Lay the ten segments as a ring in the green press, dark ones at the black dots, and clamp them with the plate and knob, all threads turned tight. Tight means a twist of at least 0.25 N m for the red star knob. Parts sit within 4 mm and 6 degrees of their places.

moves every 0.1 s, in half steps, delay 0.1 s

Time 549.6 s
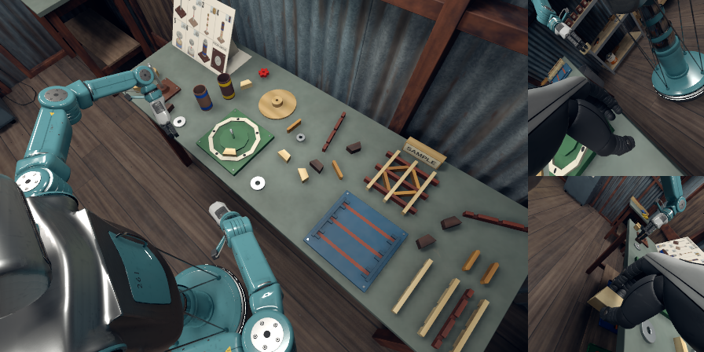C562 R440721324492599511442487580023t515527624i522564626m504565625e485649239 L380721420500600500449500586040t515481624i521426625m504426626e329648394

B521500519
B533500529
B543501537
B551502544
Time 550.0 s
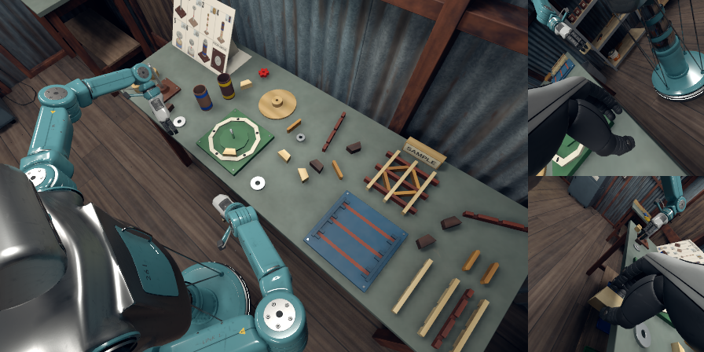C562 R445721335491599510437486576023t515527624i522564626m504565625e497649257 L378721426500600500443500582040t515481624i521426625m504426626e329648398

B557502549
B561502553
B564503556
B565503557
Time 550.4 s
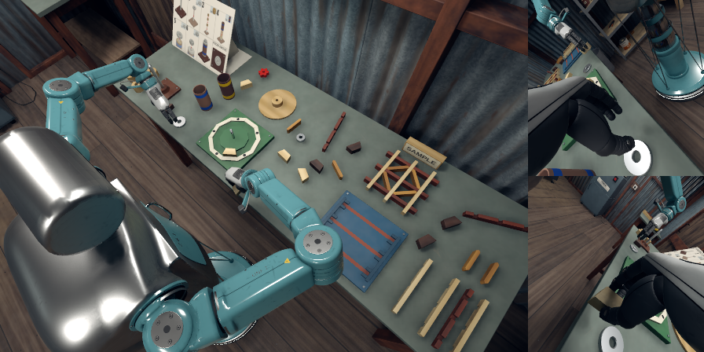C562 R453721357490599509427487567023t515527624i522564626m504565625e513649283 L374721440500600500433500574040t515481624i521426625m504426626e329648403

B563503555
B559502552
R498500499502500501500 B553502547
B546502540
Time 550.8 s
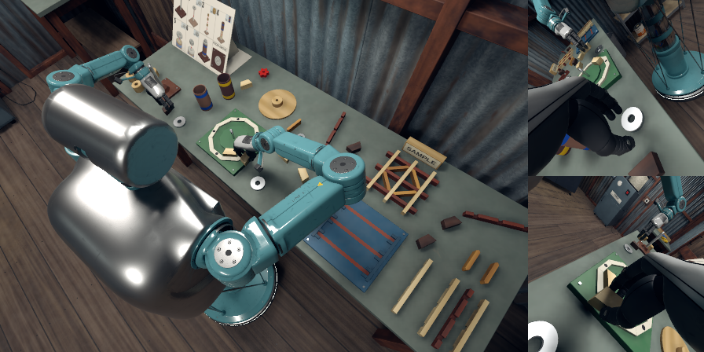C562 R458721388489599507417487554023t515527624i522564626m504565625e530649325 L367721455500600500421500561040t515481624i521426625m504426626e328648412

B537501533
B527500524
B517500515
hold
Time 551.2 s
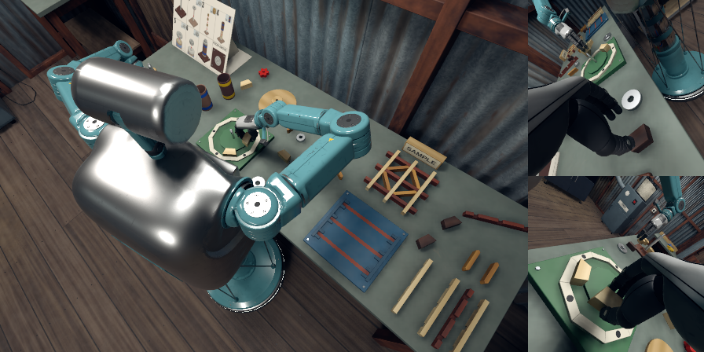C562 R458721407487599506412486545023t515527624i522564626m504565625e537650351 L360721464500600500415500553040t515481624i521426625m504426626e327648417

hold
hold
hold
hold
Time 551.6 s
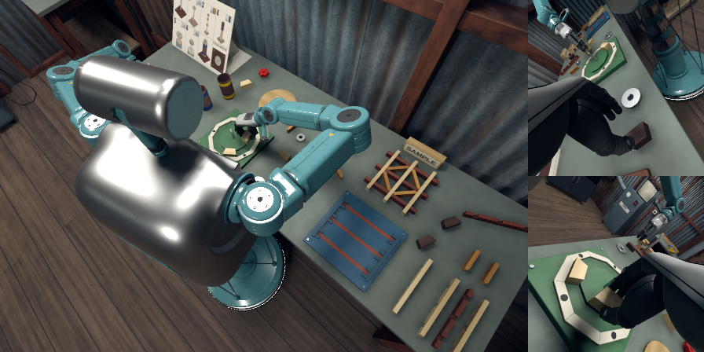C562 R458721408487599506411486544023t515527624i522564626m504565625e537650354 L360721464500600500415500552040t515481624i521426625m504426626e327648417

hold
hold
R500504500 L500504500
R502528501499502502500 L504528505
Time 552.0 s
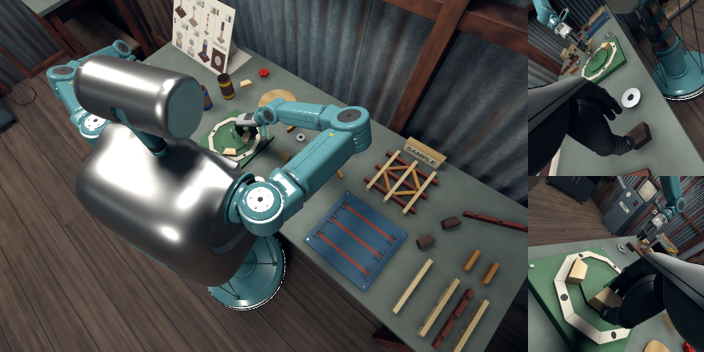C562 R458721408487599506411486544023t515527624i522564626m504565625e537650354 L360721464500600500415500552040t515481624i521426625m504426626e327648417

R503550502498504503500 L508554510
R502548501 L506560509
R500532500 L504552505
R501516498498500496500 L502542501
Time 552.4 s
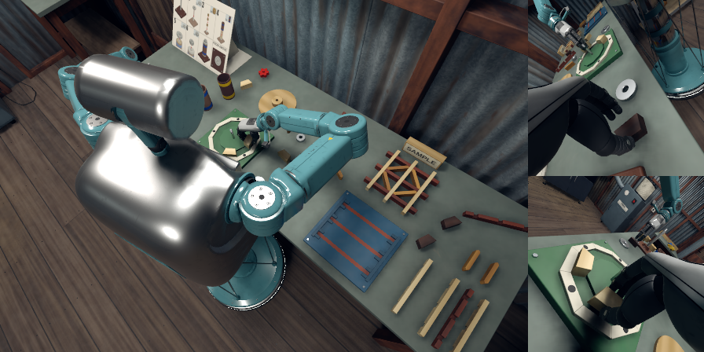C562 R458730408486599505412485545023t515527624i522564626m504565625e536657353 L361733466500600499415500552040t515481624i521426625m504426626e332653421

R503510499496500491500 L500536500
R498508503493500484500 L500522500
R493510503489500479500e468466537
R493506503492500486500e473474528
